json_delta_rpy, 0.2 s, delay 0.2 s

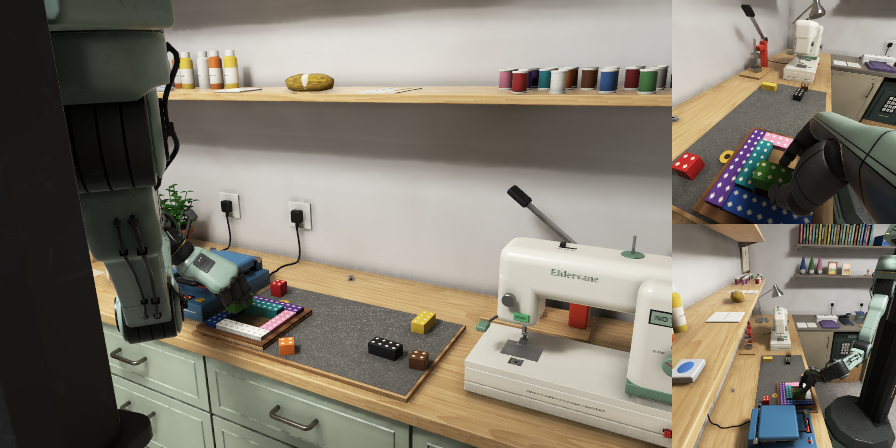R 669 207 86, 50 -5 -87, -22 -97 -7, 16, tips 19 32 148, 21 79 150, 8 54 76, -13 51 67. Base. Camera -400 -419 632, 90 31 -29, 31 -95 -4

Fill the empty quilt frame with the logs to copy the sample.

{"arm": {"position": {"x": 1.3, "y": 0.2, "z": -2.9}, "grip": 0.01}}
